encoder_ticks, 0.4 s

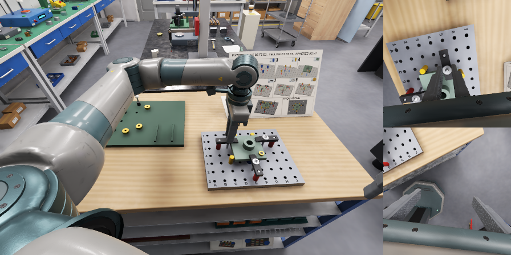R joints 103 55 -84 129 -73 98 -105, 453 -261 223, 0 0 -100, 0 -100 0, 128. L joints 81 34 -79 109 -96 98 14, 570 145 90, 0 0 -100, 86 51 0, 22. Torso joints 716. Base. Head 31 45. Camera 126 41 573, 60 36 -71, 51 -86 0
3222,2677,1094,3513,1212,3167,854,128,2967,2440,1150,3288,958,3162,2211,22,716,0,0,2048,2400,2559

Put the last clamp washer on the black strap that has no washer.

3222,2677,1094,3513,1212,3167,854,128,2963,2440,1148,3288,953,3159,2211,0,716,0,0,2048,2400,2559
